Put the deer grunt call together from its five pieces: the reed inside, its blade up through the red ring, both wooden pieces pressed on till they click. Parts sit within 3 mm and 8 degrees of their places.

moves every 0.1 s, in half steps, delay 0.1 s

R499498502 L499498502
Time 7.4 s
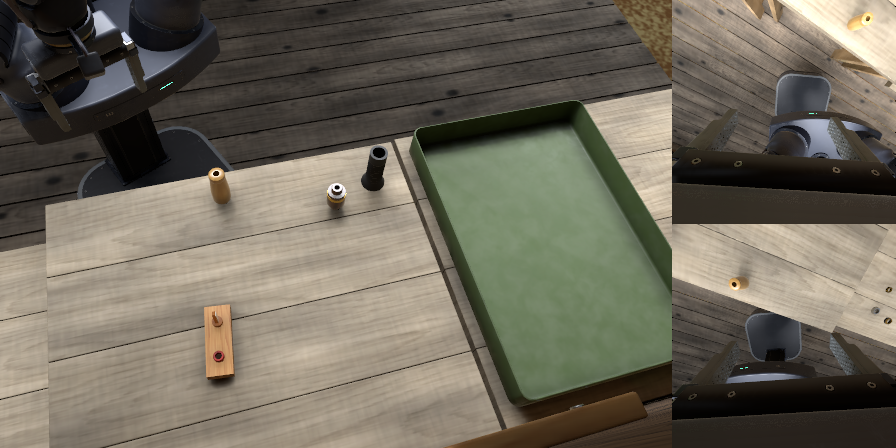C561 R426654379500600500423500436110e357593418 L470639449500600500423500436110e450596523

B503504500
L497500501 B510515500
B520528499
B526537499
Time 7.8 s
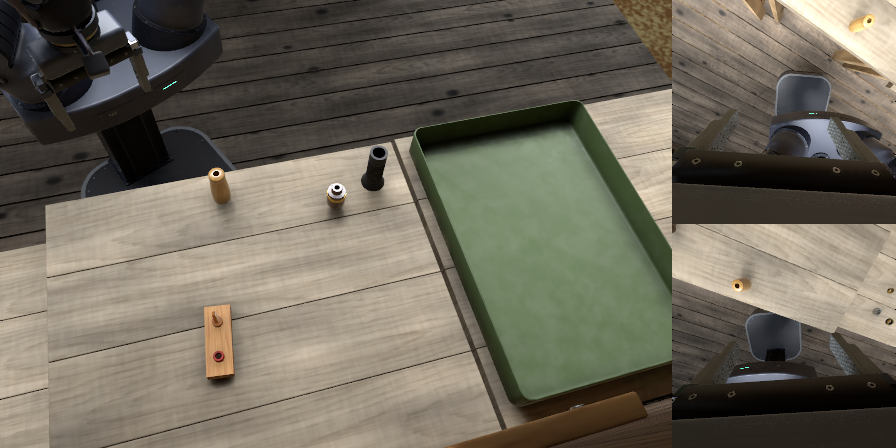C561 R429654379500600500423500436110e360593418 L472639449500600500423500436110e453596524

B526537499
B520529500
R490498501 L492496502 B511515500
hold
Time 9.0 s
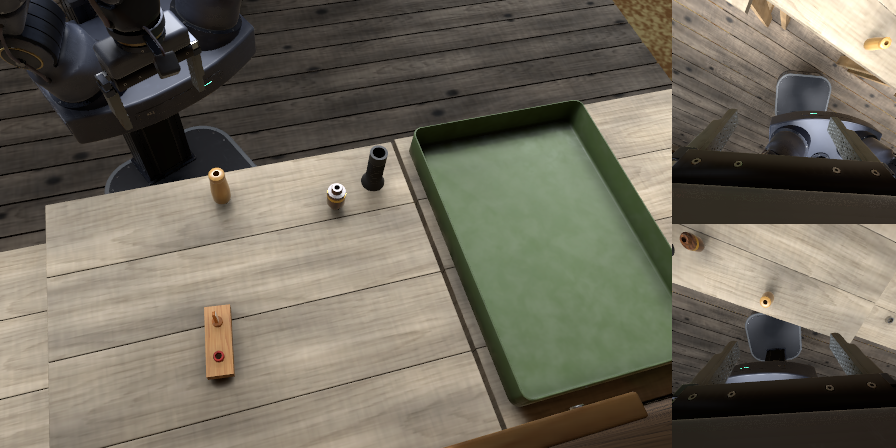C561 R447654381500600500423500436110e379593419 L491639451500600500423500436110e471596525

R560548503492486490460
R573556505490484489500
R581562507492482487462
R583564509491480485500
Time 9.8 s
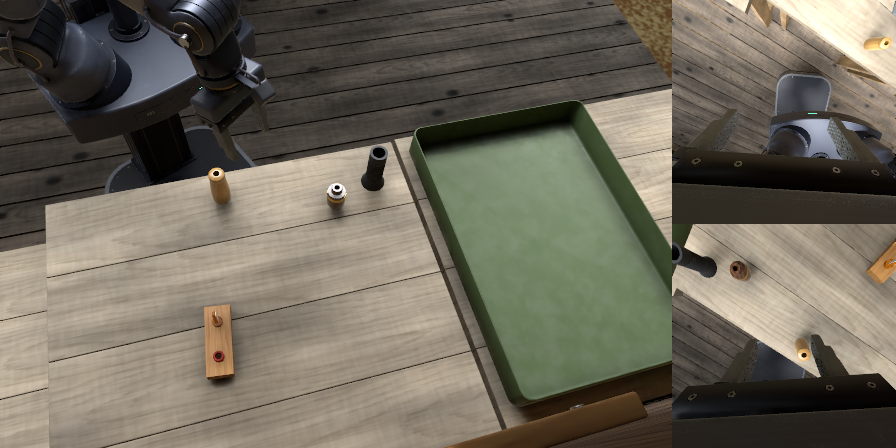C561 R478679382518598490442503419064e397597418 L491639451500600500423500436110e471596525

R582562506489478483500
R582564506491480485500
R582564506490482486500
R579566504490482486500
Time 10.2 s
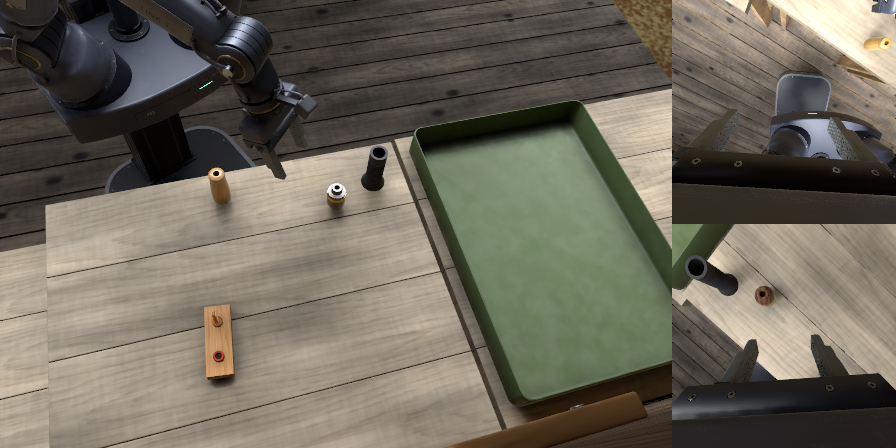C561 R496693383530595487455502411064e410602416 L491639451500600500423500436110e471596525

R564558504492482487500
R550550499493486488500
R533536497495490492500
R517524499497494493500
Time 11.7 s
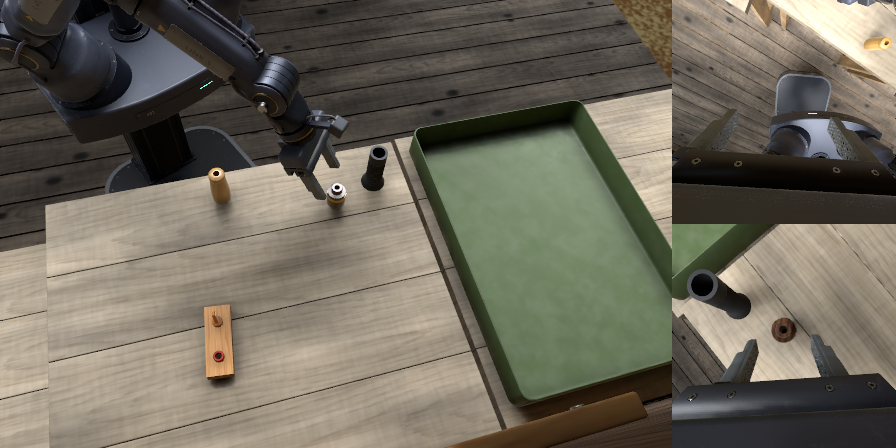C561 R510707384540590486466500406064e423612412 L491639451500600500423500436110e471596525

R505516496
R513536494
R520550491
R522550493
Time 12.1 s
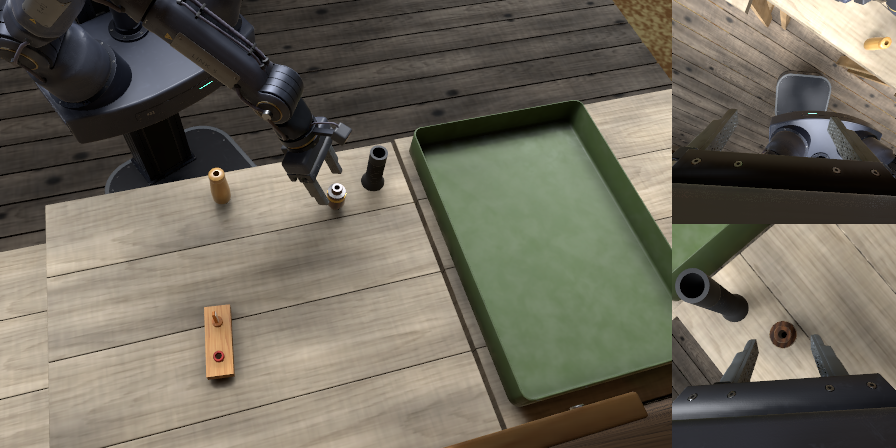C561 R512712383540591486466500406064e425615411 L491639451500600500423500436110e471596525

R516540494
R509528497
R506514499
hold
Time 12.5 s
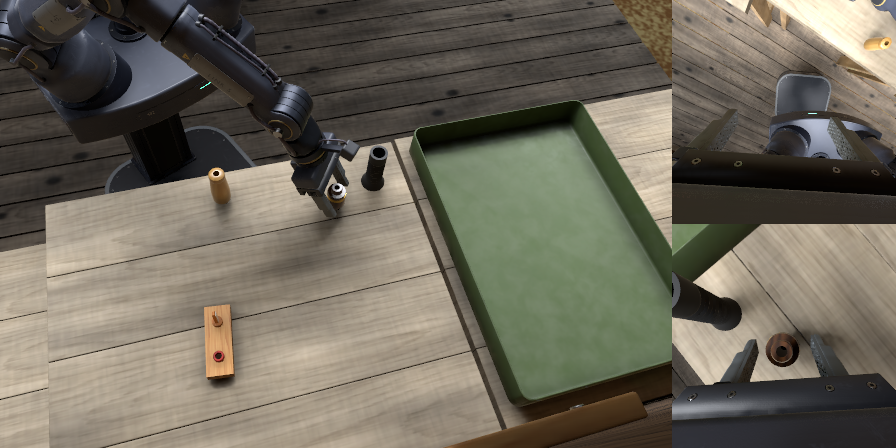C561 R515720381540591486466500406064e431621410 L491639451500600500423500436110e471596525

hold
R497496501500500500460
R497498501500500500460
R497498501500500500460
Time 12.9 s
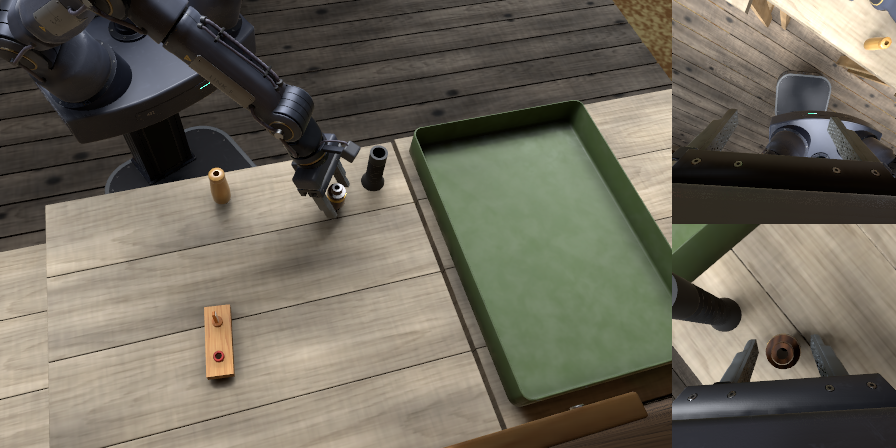C561 R516720381540591486466500406064e431621409 L491639451500600500423500436110e471596525

hold
R497498501500500500460
R497498501500500500460
R497498501500500500465
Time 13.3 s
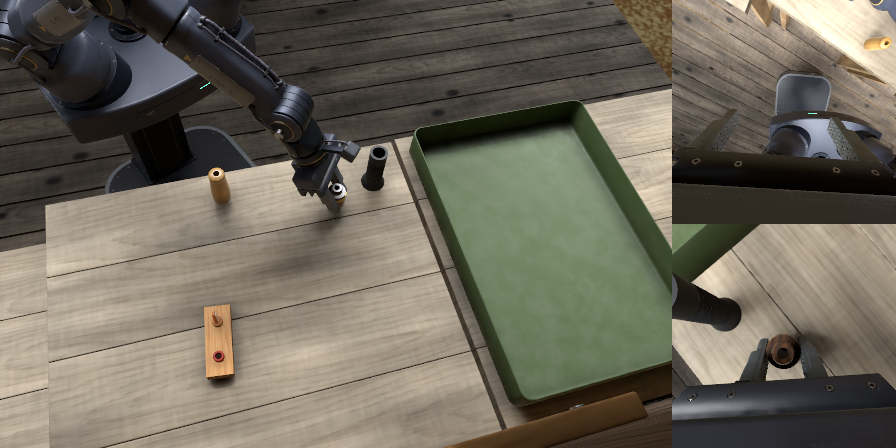C561 R516720381540591486466500406035e431621409 L491639451500600500423500436110e471596525

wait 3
R498476499
R500454500
R504430505
R510420511500498500500
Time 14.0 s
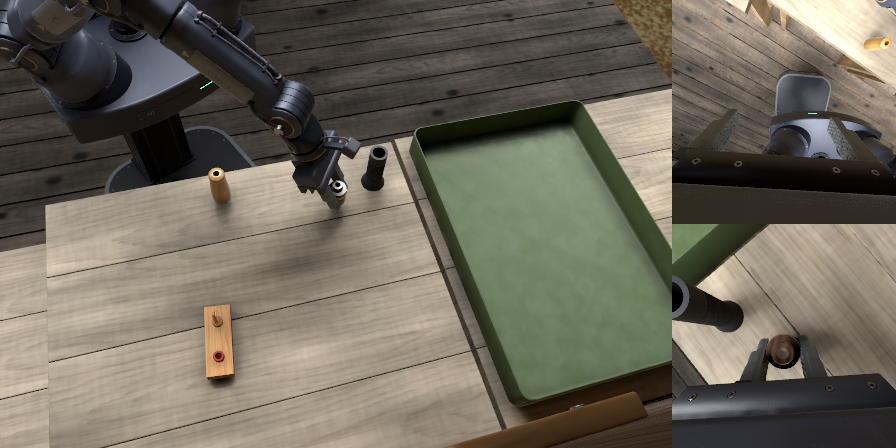C561 R516716381540591486466500406034e430620410 L491639451500600500423500436110e471596525

R523414520500496500500
R537414531500496500500
R551428543500496500500
R558446547500496500500
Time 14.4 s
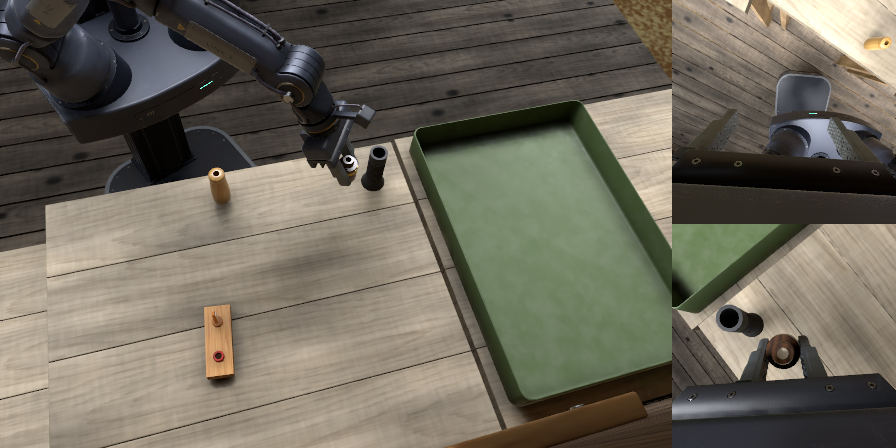C561 R521699385540591487468500405034e427616413 L491639451500600500423500436110e471596525

R557466544500496500500
R549478539500496500500
R531496525
R516506515
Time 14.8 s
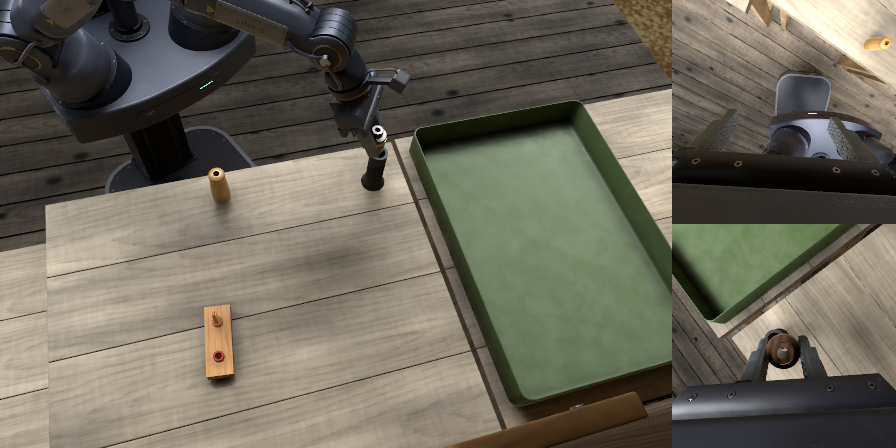C561 R534690395540591488471500404034e435622419 L491640451500600500423500436110e471596525

R504508505
R499502502
hold
hold
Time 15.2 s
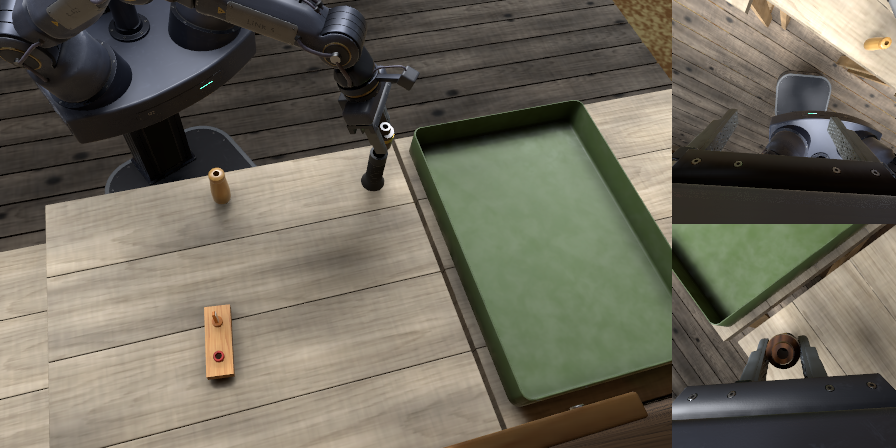C561 R535692396540591488471500404034e436623419 L491639451500600500423500436110e471596525

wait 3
R497502501
R497508501
R497510501
R497508501
R497512501
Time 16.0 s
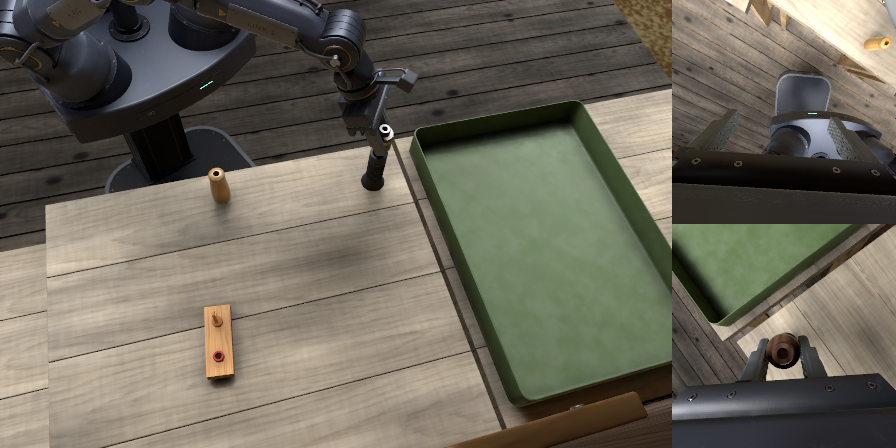C561 R535694396540591488471500404034e437623419 L491639451500600500423500436110e471596525

R496516499
R496510499
hold
R497502501500498500500
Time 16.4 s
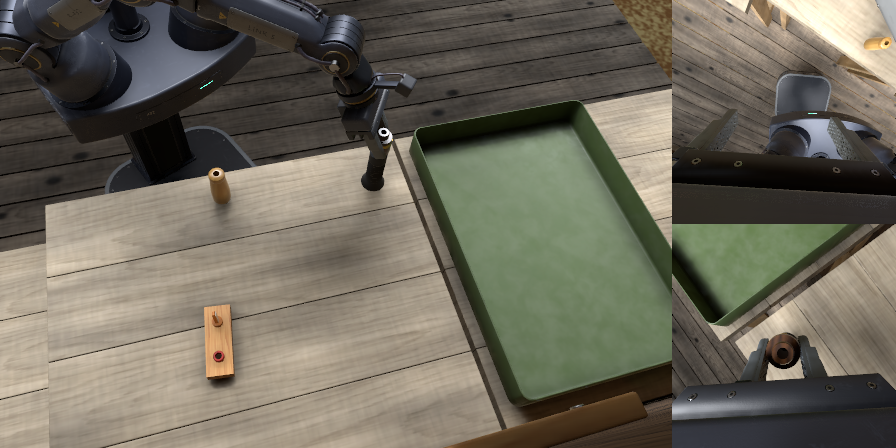C561 R535696396540591488471500404034e437623419 L491639451500600500423500436110e471596525

hold
hold
R497510501
R497518501
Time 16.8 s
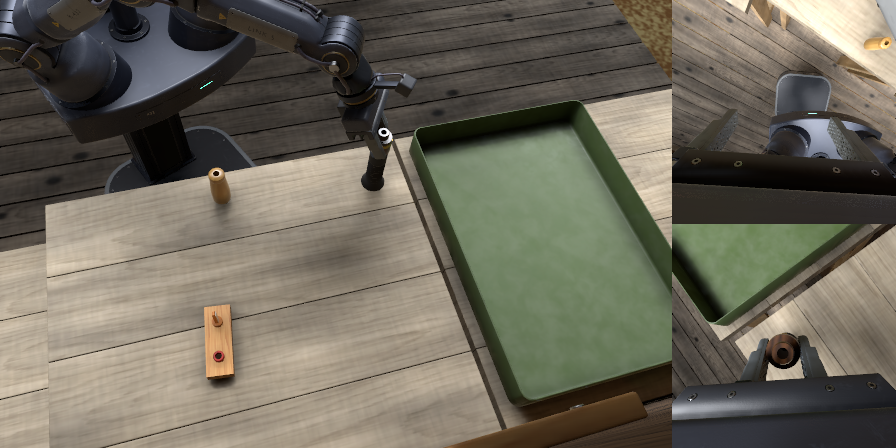C561 R535696396540591489472500404034e437623419 L491639451500600500423500436110e471596525

R497522501
R497522501501500503500
R497526501
R497530501502500504500
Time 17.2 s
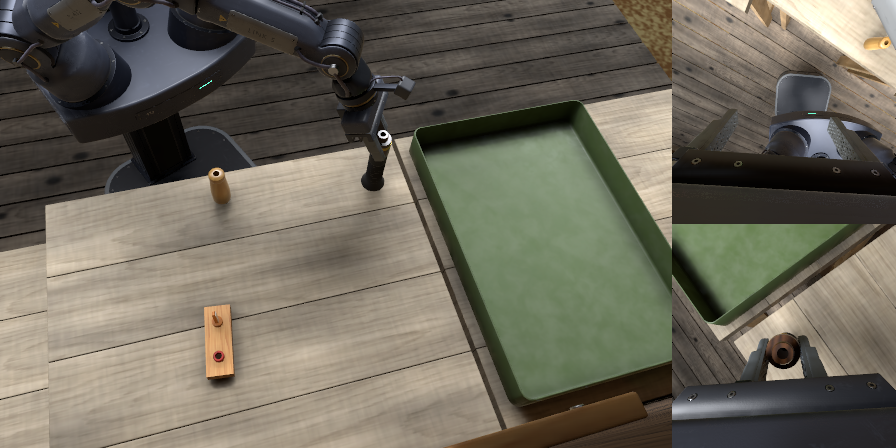C561 R535698396540591488472500404034e437624419 L491639451500600500423500436110e471596525

R497524501
hold
R496516499
R497506501502500501500
R497496501500502500500
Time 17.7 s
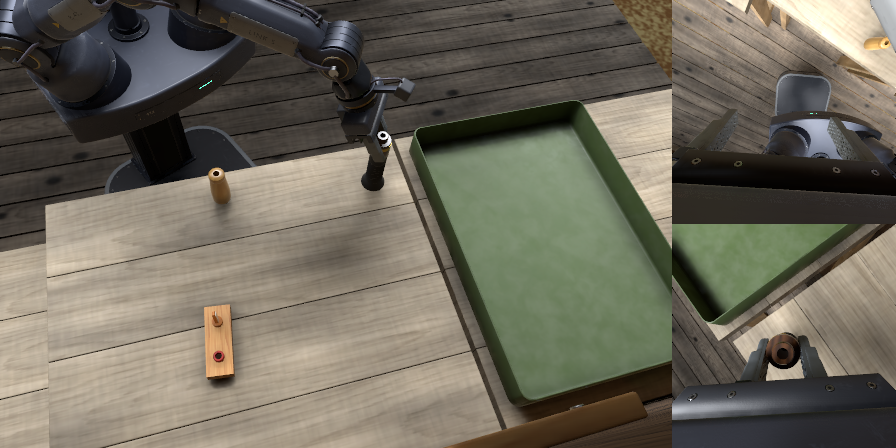C561 R535699396540591489472500404034e437624418 L491640451500600500423500436110e471596525

R497488501
R497484501
R497486501
hold
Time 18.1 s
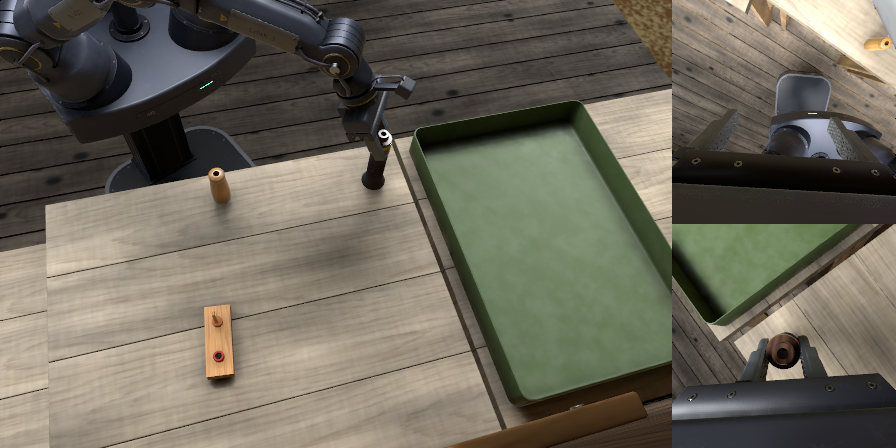C561 R535697396540591488471500404034e437624419 L491639451500600500423500436110e471596525

hold
hold
R497502501
R497506501
R496508499
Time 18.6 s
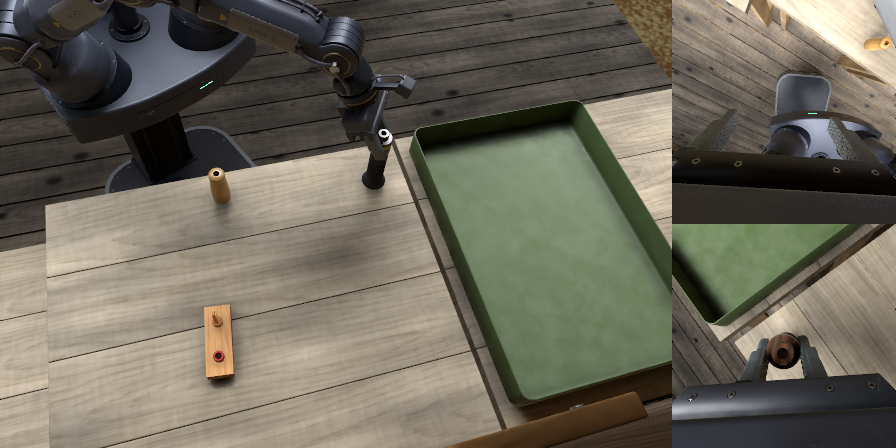C561 R535698396540591488472500404034e437624419 L491639451500600500423500436110e471596525

R496508499500500500522
hold
hold
hold
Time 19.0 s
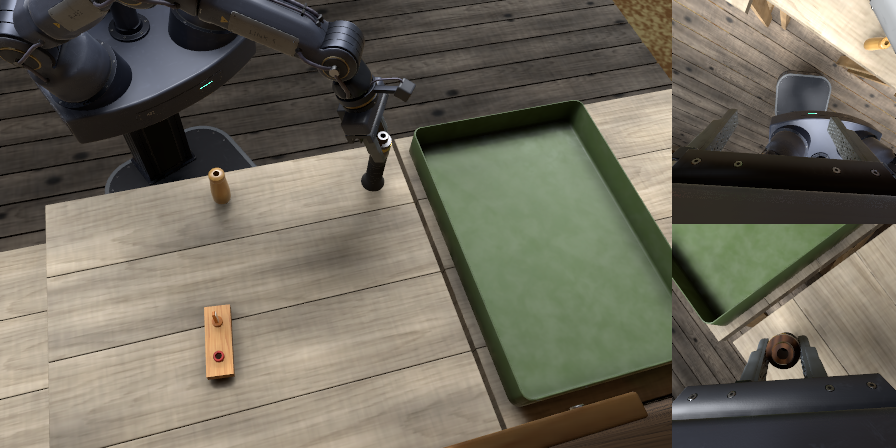C561 R535699396540591488472500404040e437624419 L491639451500600500423500436110e471596525

hold
hold
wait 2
R474490507
R450480511501500498486
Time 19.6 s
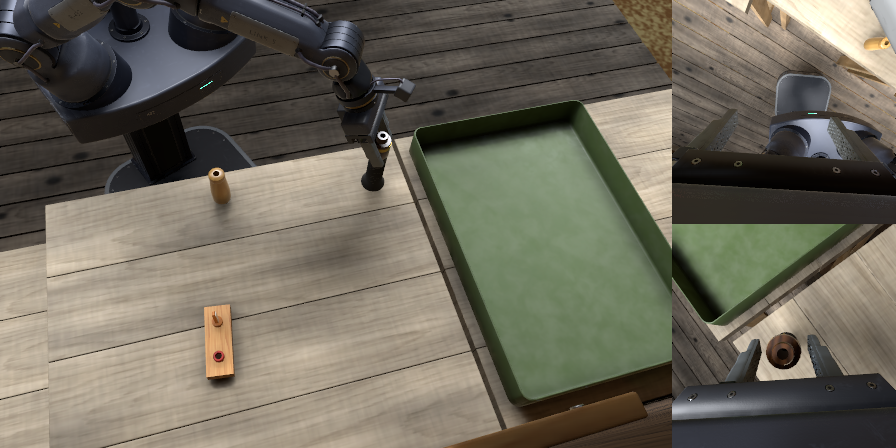C561 R535699396540591488472500404056e437624419 L491639451500600500423500436110e471596525

R424470503
R407474485500502500500e431436500
R405486455500506500500
R412498431499510502500
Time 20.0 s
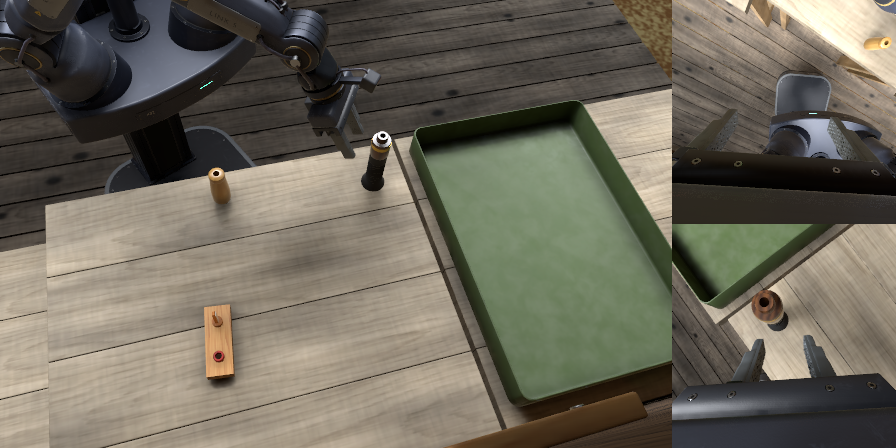C561 R519694395541590488471500404042e426612419 L491639451500600500423500436110e471596525

R418506413499514502500
R422508411500514500500
R424508412500514500500
R421506408500516500500
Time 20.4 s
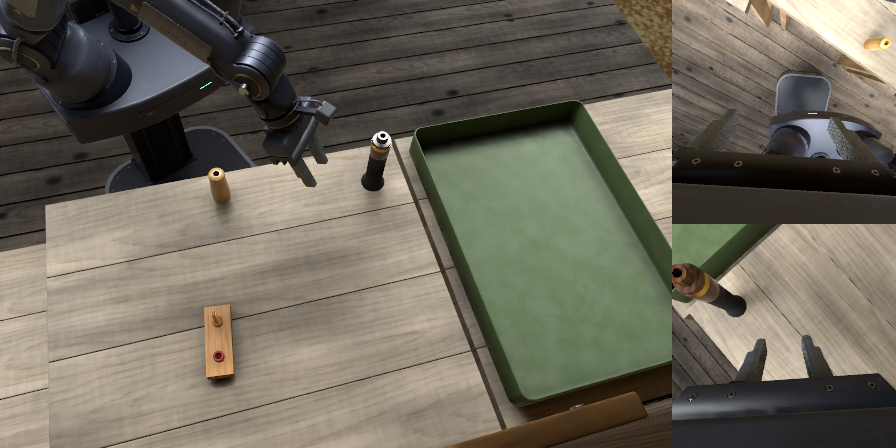C561 R500696375539590484461500408042e413606411 L491639451500600500423500436110e471596525

R423508409500516500500
R426508412500516500500
R425508410500518500500
R425508410500518500500
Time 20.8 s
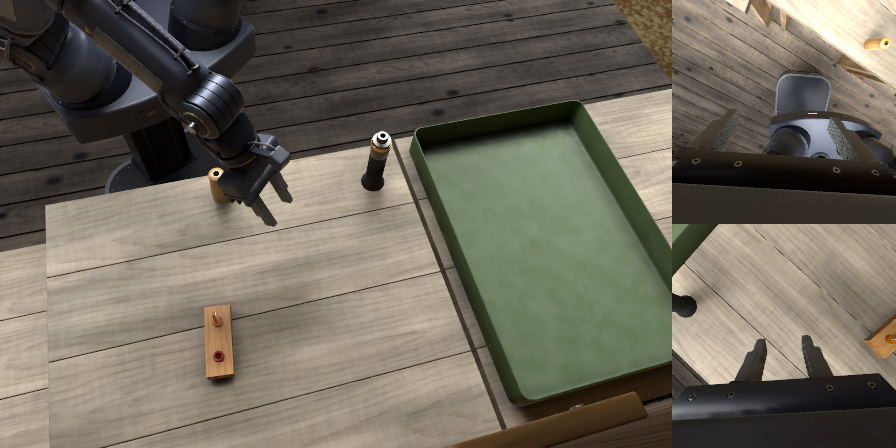C561 R487697359537590480452501413042e407605406 L491639451500600500423500436110e471596525

R422508411499516502500
R424508412499516502500
R425510413500514500500
R428514413500514500500
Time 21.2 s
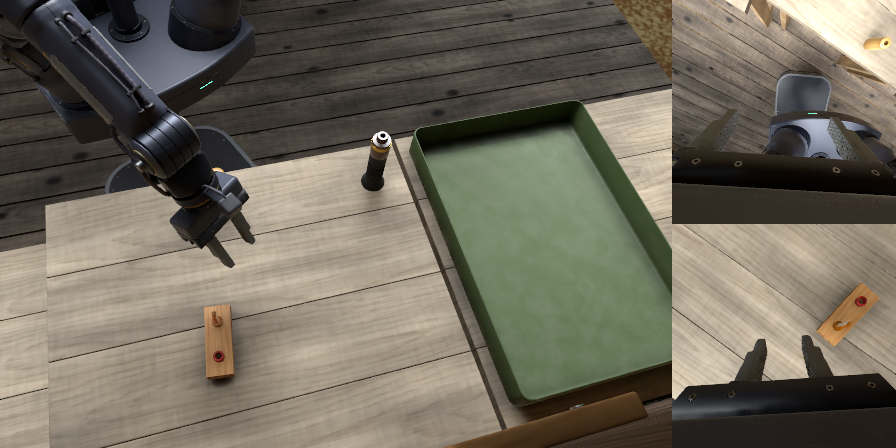C561 R471699340534591475441500419042e400606399 L491639451500600500423500436110e471596525

R441520421500512500500
R455526433498512499500
R476526456
R491522477
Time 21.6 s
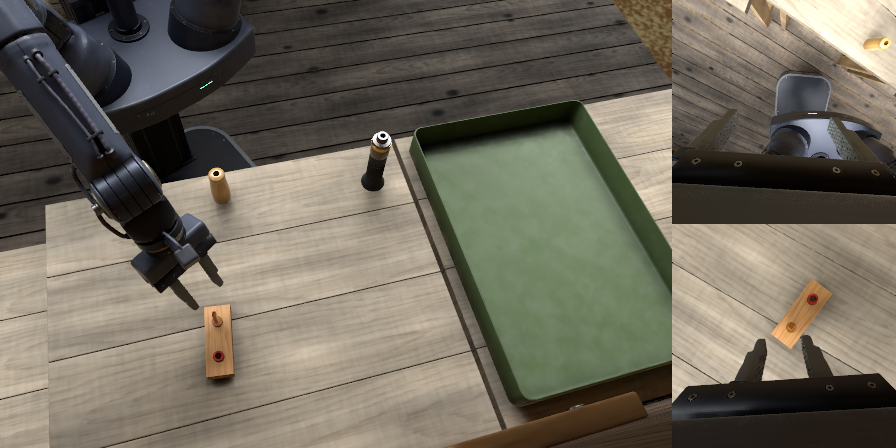C561 R460704324533590472435500424042e396609391 L491639451500600500423500436110e471596525

R498512492
hold
hold
hold
hold
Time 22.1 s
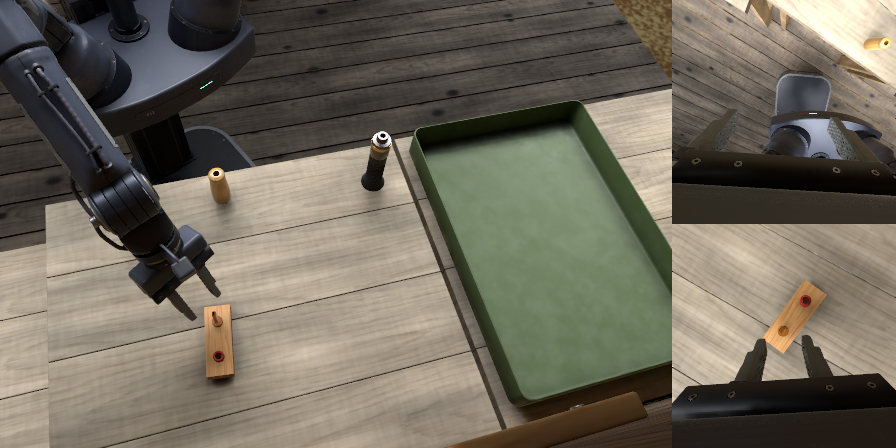C561 R460707322533590472435500424042e397612388 L491639451500600500423500436110e471596525

hold
R501500503
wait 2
R499498502
hold
R500500500
R505514496
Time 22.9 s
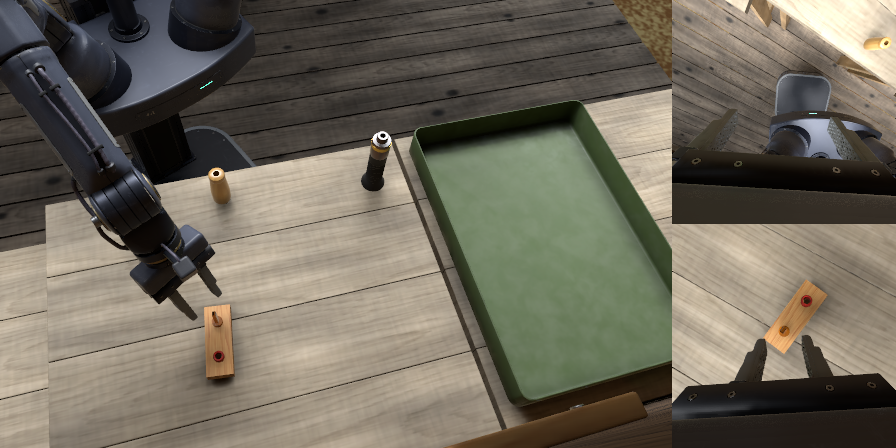C561 R460707322533590472435500424042e397612389 L491639451500600500423500436110e471596525

R510532492
R515546488
R516548487500502500500
R515540488
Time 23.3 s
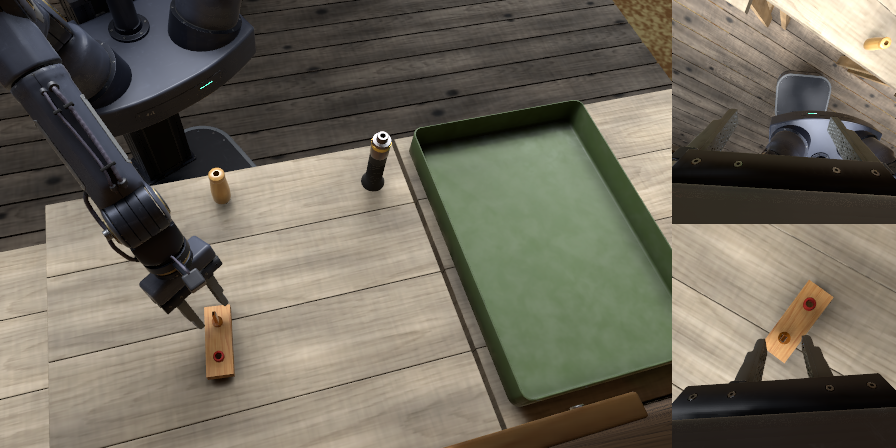C561 R463715320532590472434500424042e401617384 L491639451500600500423500436110e471596525

R509528494500500500500
R504510498
hold
R499498502
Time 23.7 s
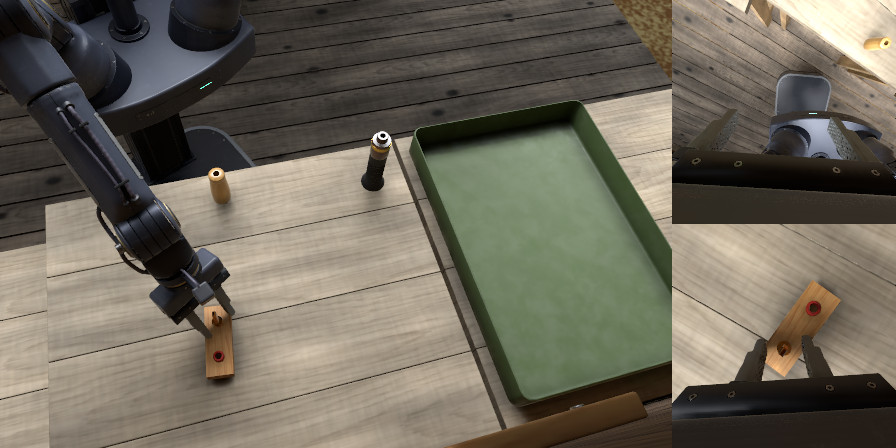C561 R465719319532591472434500424042e403620383 L491639451500600500423500436110e471596525

R499498502500500500460
R499498502500500500460
R499498502500500500460
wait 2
R499498502500500500471
hold
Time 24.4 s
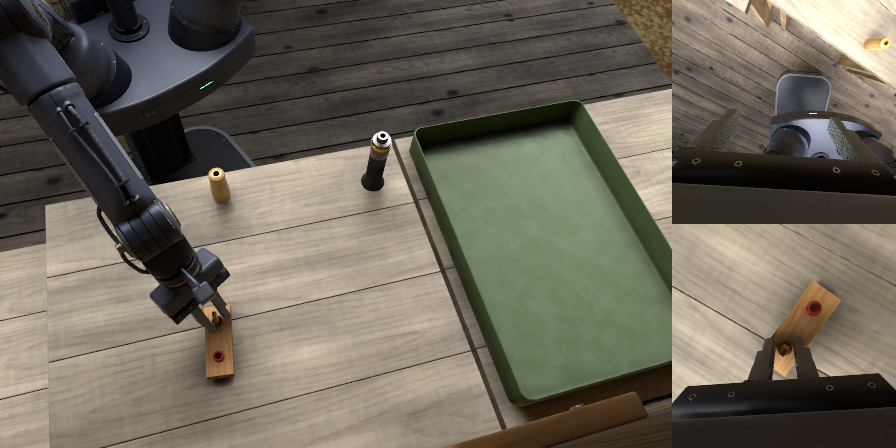C561 R465719319532591472434500424017e403620383 L491639451500600500423500436110e471596525

hold
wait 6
R499476502
R501454503
R510440511
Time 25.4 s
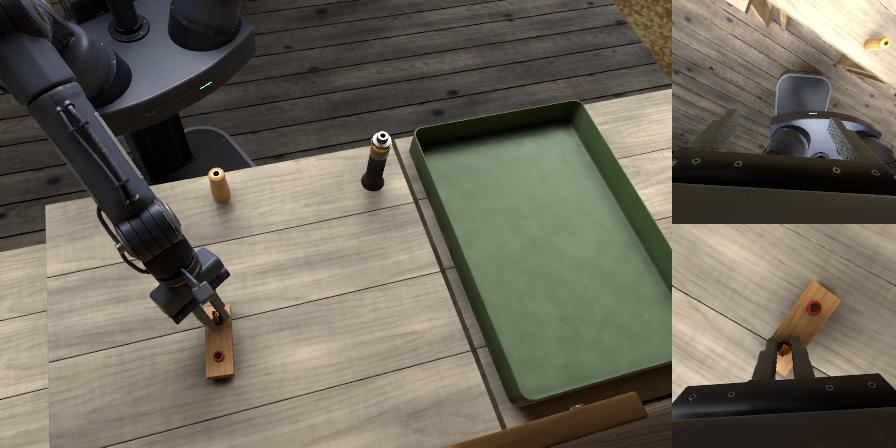C561 R465718319532591472434500424017e403619383 L491639451500600500423500436110e471596525

R518444524
R535446542
R548452558500496500500
R565456573500494500500
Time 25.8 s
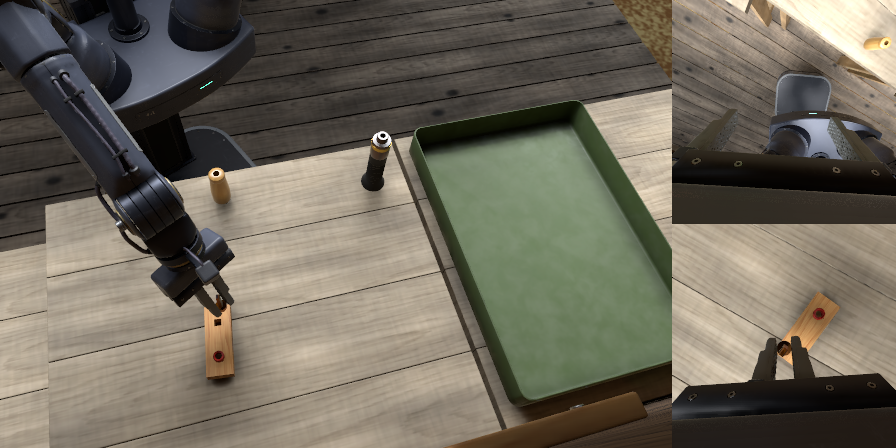C561 R469707323532591472434500425017e403614389 L491639451500600500423500436110e471596525

R570464579500492500500
R572466583500490500500
R571466582500488500500
R572466583500488500500
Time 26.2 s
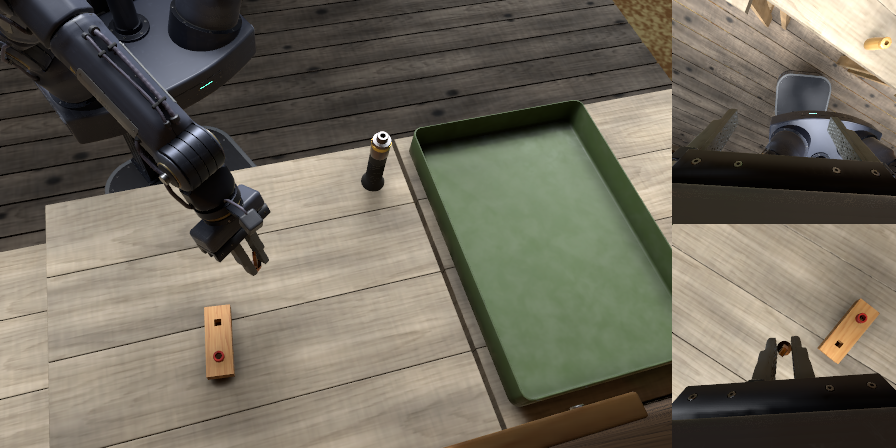C561 R483698339534591474439500421017e408610398 L491639451500600500423500436110e471596525

R572466583500488500500
R576466585501488498500e537500543
R572466583501488498500e536502540
R572466583500488500500
